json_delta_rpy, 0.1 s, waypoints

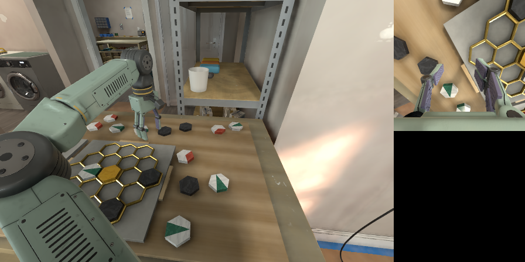R 718 264 87, 0 0 -100, -90 44 0, 68. Base. Head 8 35. Camera 243 13 431, 81 12 -57, 15 -99 0

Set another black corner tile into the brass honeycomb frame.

{"arm": {"position": {"x": 77.6, "y": -59.5, "z": -4.6}, "rotation": {"roll": 0.3, "pitch": -0.6, "yaw": -1.9}}, "base": {"forward": 0.7, "left": -0.1, "turn_left": 0.0}}
